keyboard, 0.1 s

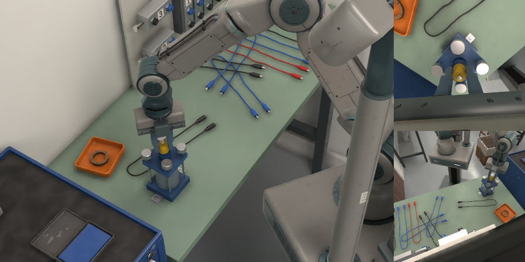R -138 1180 1034, 0 100 -1, 98 0 21, 23. Base. Camera 1336, -4 74 67, 100 5 0

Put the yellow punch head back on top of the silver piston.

> z23
